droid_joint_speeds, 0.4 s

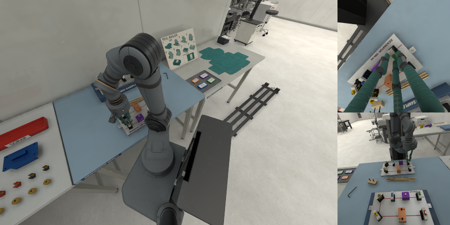R joints 67 -70 -2 138 -13 51 20, 334 -135 70, 1 0 -100, 51 86 0, 25. Torso joints 702. Base. Camera -34 102 666, 22 -54 -81, -92 -38 0

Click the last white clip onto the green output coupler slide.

[0.00, 0.01, 0.04, 0.02, 0.02, -0.07, 0.02, 0.87, -0.001, 0.000, 0.000, 0.000]
